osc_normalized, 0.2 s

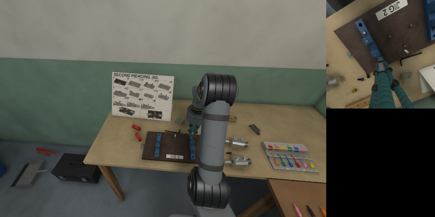R 556 57 50, -1 1 -100, -28 96 1, 12. Base. Camera 24 177 711, 75 7 -66, 9 -100 0

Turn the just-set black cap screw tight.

[0.000, 0.000, 0.000, 0.002, -0.004, -0.011, 0.58, 0.000, 0.000, 0.000]
